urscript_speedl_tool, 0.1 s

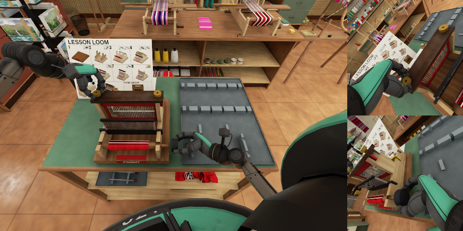R 16 537 278, -96 28 -9, 1 34 94, 44, tips 13 15 124, 24 73 125, 6 74 125, -10 43 56, -22 42 51. L -274 386 406, 0 100 -1, -41 -1 -91, 20, tips 16 -29 124, 24 -63 125, 6 -64 125, -10 -42 56, -22 -41 51. Base. Head -20 51. Camera 1427, 1 79 62, 100 -1 0

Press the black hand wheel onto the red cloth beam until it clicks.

speedl(in_tool([0.001, 0.001, 0.017, -0.05, -0.03, 0.01]), a=5) # right
rq_move(177) # right
set_thumb([0.000, 0.000, 0.000]) # right
set_index([0.000, 0.000, 0.000]) # right
set_middle([0.000, 0.000, 0.000]) # right
set_ring([0.000, 0.000, 0.000]) # right
set_little([0.000, 0.000, 0.000]) # right
speedl(in_tool([0.000, 0.000, 0.000, 0.00, 0.00, 0.00]), a=5) # left
rq_move(242) # left
set_thumb([0.000, 0.000, 0.000]) # left
set_index([0.000, 0.000, 0.000]) # left
set_middle([0.000, 0.000, 0.000]) # left
set_ring([0.000, 0.000, 0.000]) # left
set_little([0.000, 0.000, 0.000]) # left
set_base([0.000, 0.000, 0.00])
set_head([0.00, 0.00])
